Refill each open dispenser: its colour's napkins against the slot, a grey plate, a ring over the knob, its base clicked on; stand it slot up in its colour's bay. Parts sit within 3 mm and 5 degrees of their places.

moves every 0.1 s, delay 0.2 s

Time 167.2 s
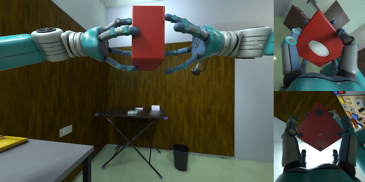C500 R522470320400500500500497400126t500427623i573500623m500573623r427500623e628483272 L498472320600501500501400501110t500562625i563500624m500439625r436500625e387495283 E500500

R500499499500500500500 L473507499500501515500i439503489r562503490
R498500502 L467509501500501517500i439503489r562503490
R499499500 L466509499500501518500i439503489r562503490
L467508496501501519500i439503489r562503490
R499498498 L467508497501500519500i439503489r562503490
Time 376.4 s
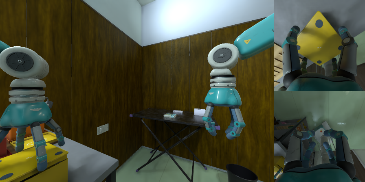C500 R562531326497600498514499401036t500475623i525500623m500525623r475500623e608447278 L436539312500600500549500587122t500569624i569500624m500433625r431500624e380459275 E500500

L500496499500532500500
L500499499500538500500i501500500
L500498500500538500500e499501500
L500499499500530500500
L500499499501520500500t500496500i496500500m500503500r504500500
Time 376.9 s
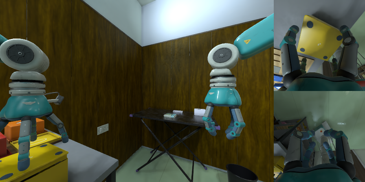C500 R562531326497600498514499401036t500475623i525500623m500525623r475500623e608447278 L436536312500600500582500557126t500570623i571500623m500430624r430500623e379459274 E500500

L500501499500510500500t500496501i495500501m500504501r504500501
L500503499500503500500t500492502i488500503m500512503r512500503
L500506499t500499500i499500500m500501500r501500500
L500509499t500496501i492500502m500507502r508500502
L500510499t500502499i503500498m500497498r496500498
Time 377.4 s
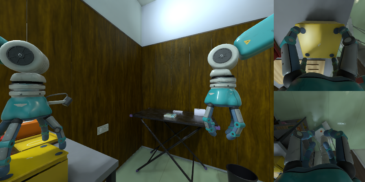C500 R562531326497600498514499401036t500475623i525500623m500525623r475500623e608447278 L436537312500600500596500527119t500566624i566500624m500434624r434500624e379460274 E500500

L500511499t500498500i496500500m500504500r505500500
L500515499t500492501i488500501m500512501r515500502
L500519498t500489501i485500502m500516502r517500503
L499523498t500493501i489500501m500511502r513500503
L499528498t500496500i493500500m500508501r510500502
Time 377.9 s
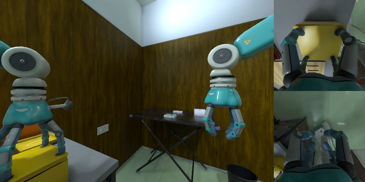C500 R561531326497600498514499401036t500475623i525500623m500525623r475500623e608447279 L436540313501600499596499527114t500564624i562500624m500436624r435500623e379461276 E500500

L498530498t500498500i495500500m500506501r508500502
L499500502500500501500
Lr508500503
L501500501t500499501i497500501r504500502
Li500500501
